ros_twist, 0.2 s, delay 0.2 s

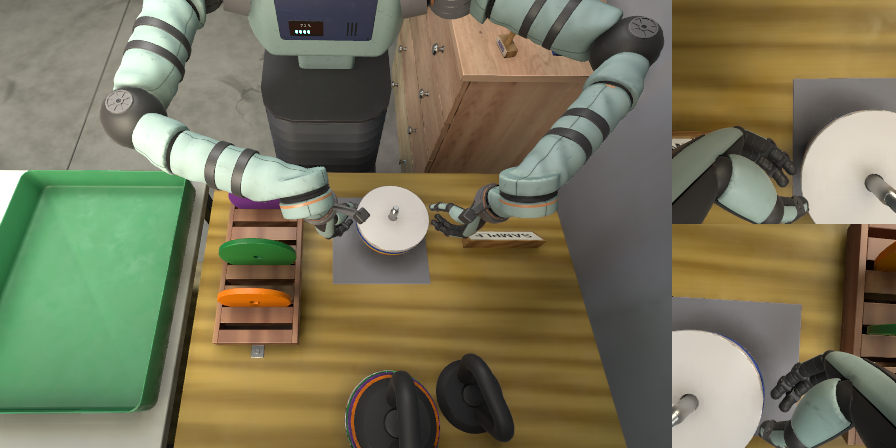R 460 49 89, -58 59 -55, 40 -38 -83, 19, tips 12 24 104, 20 57 105, 5 54 105. L 459 219 89, -55 -63 -55, -38 -40 83, 20, tips 12 -24 104, 20 -58 105, 5 -56 105. Base. Camera 773 9 715, -42 2 -91, 1 100 2

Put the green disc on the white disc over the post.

right_twist: {linear: {x: 0.029, y: -0.100, z: 0.130}, angular: {x: 0.13, y: -0.60, z: 0.10}}
right_gripper: {position: 0.018}
right_thumb: {thumb_x: 0.000, thumb_y: 0.000, thumb_z: 0.000}
right_index: {index_x: 0.000, index_y: 0.000, index_z: 0.000}
right_middle: {middle_x: 0.000, middle_y: 0.000, middle_z: 0.000}
left_twist: {linear: {x: 0.014, y: -0.057, z: 0.126}, angular: {x: -0.10, y: -0.59, z: -0.11}}
left_gripper: {position: 0.018}
left_thumb: {thumb_x: 0.000, thumb_y: 0.000, thumb_z: 0.000}
left_index: {index_x: 0.000, index_y: 0.000, index_z: 0.000}
left_middle: {middle_x: 0.000, middle_y: 0.000, middle_z: 0.000}
cmd_vel: {linear: {x: 0.000, y: 0.000}, angular: {z: 0.00}}
